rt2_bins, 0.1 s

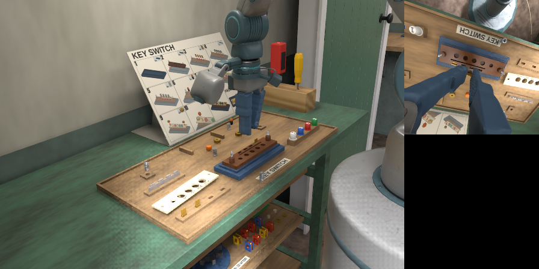R 467 70 95, -1 2 -100, -39 92 2, 10. Camera -243 485 442, 85 -35 -40, -41 -91 -6

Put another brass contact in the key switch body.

0 129 126 123 128 128 128 237
